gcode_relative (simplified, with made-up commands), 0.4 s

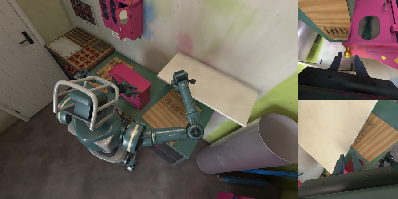R 473 -339 466, 42 0 -91, -82 -44 -37, 22. L 401 -60 344, 55 -53 -64, 69 72 0, 38. Base. Camera -138 -344 1234, 48 16 -86, 36 -93 3

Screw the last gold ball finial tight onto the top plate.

T2 G91 G1 X-21.9 Y61.3 Z29.0 A11.2 B-1.2 C-6.1 S43.7
